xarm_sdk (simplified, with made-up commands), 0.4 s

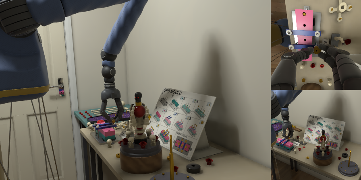R 511 57 110, 2 -1 -100, 100 -1 2, 13, tips 0 -18 176, 15 17 178, -15 17 178. Base. Camera 53 -1442 505, 37 92 -15, 92 -38 -5
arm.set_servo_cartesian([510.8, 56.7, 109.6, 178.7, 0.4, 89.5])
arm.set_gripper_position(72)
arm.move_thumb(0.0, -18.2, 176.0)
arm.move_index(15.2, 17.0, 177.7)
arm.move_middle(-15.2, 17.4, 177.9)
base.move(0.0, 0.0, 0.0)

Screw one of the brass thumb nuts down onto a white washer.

arm.set_servo_cartesian([510.4, 56.9, 105.1, 178.7, 0.4, 89.5])
arm.set_gripper_position(1)
arm.move_thumb(0.0, -7.7, 171.9)
arm.move_index(15.2, 8.5, 174.8)
arm.move_middle(-15.2, 7.7, 174.2)
